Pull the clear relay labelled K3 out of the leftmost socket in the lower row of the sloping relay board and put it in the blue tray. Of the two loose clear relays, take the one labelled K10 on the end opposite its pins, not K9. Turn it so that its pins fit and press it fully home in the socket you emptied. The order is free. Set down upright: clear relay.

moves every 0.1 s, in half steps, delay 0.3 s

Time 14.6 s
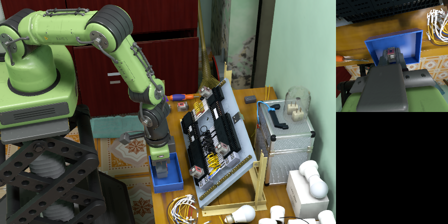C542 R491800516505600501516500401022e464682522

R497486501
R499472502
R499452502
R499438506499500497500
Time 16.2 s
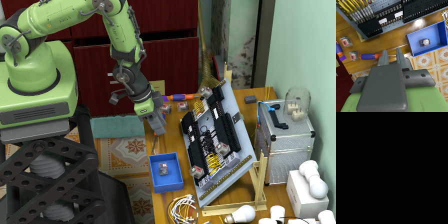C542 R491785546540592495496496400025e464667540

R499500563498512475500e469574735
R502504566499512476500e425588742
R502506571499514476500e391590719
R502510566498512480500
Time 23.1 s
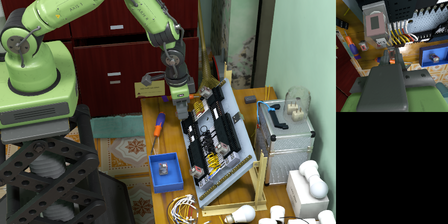C542 R506783558510599501514500401018e468668558

R500498500
R500500500
hold
hold
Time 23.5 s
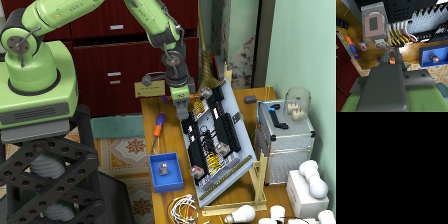C542 R506783558510600502515500401018e468668558

hold
R500500500
hold
R502504501
R502506501
R504508502
R504510502
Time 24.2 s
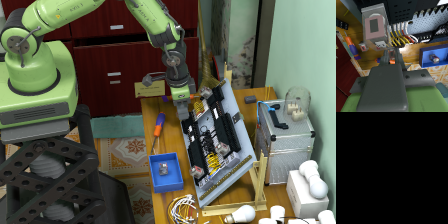C542 R507784558510599502515500401018e469669558

R504512502500500500500
hold
hold
R500506500
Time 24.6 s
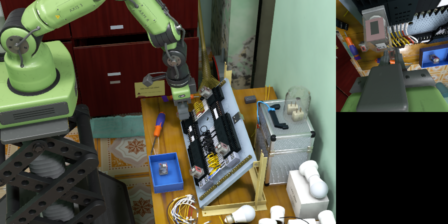C542 R507784558510600501514500401018e469669558

R498500499
R497496501
R496494500
hold
hold
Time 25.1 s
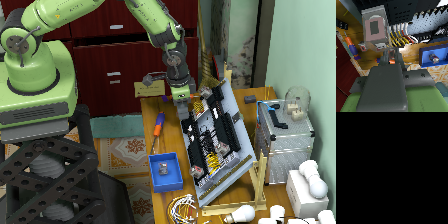C542 R507784558510600501514500401018e469669558

R497496501
R498498499500500500514
hold
hold
hold
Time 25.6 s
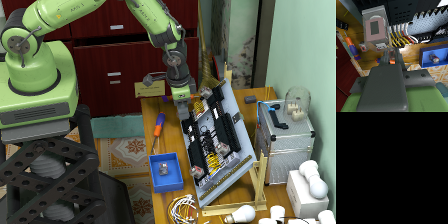C542 R507784558510600501514500401018e469669558

hold
hold
R498496499
R496490500
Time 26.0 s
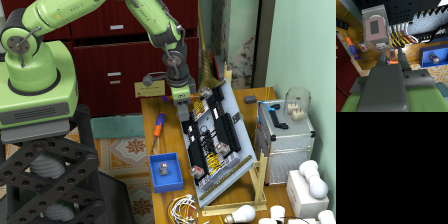C542 R507784558509600501514500401032e469669558

R492482499
R486468498501500498500
R480454496502500496540
R476438494502500490540
R472426494503500484540
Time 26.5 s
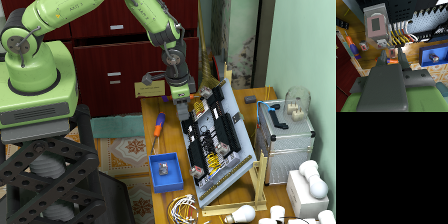C542 R506782558510600501514500401032e468667558

R474424495502500479540
R477430497503500477540
R484446497503500482528
R490464498503500488500
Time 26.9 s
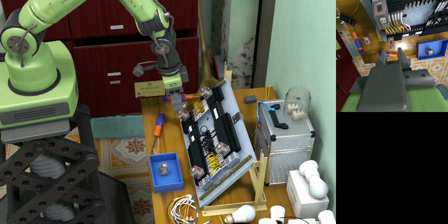C542 R502771557516599503514500401037e459656557

R494484498
R498494499
R498498499500500500500
hold
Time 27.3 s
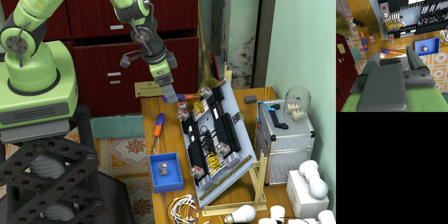C542 R498759557529596504514500401080e449647556

hold
hold
hold
hold
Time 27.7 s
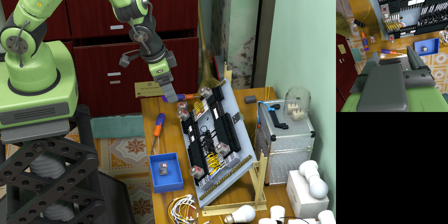C542 R498759557530595505514500401080e448646556

hold
hold
hold
hold
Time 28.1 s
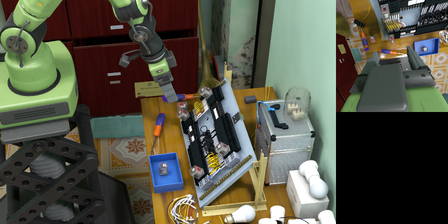C542 R498759557530595505514500401080e448646556

hold
hold
hold
hold
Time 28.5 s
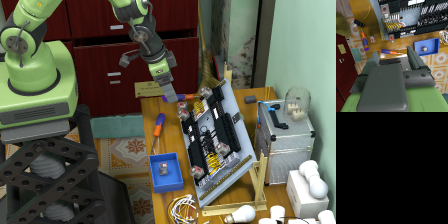C542 R498759557530595505514500401080e448646556

done
